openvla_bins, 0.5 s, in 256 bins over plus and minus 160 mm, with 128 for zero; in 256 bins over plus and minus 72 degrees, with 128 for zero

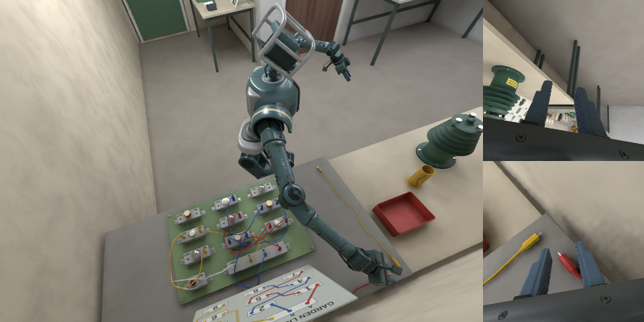R 565 430 818, 80 46 39, -17 80 -58, 32. L 648 -507 1303, 67 58 47, 30 -78 54, 30. Base. Camera 1005, -9 -59 -80

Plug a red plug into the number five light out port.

126 133 134 128 129 129 76 128 128 128 128 128 128 70 128 128 128
